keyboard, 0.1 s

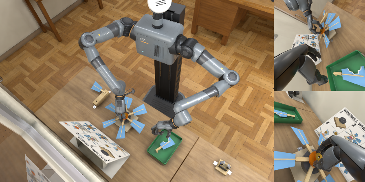R -223 1289 656, 1 100 -1, -15 -1 -99, 25, tips 17 25 124, 25 67 125, 6 67 125, -13 40 67. L 28 1227 475, -18 92 -36, 93 3 -37, 63, tips 16 -7 123, 27 -86 125, 6 -86 125, -13 -40 67. Base. Camera 1397, -8 83 55, 99 10 0

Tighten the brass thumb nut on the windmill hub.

R> d1 w1 e5 x5 thumb 0 6 -1 index 0 2 -2 middle 0 -4 -1
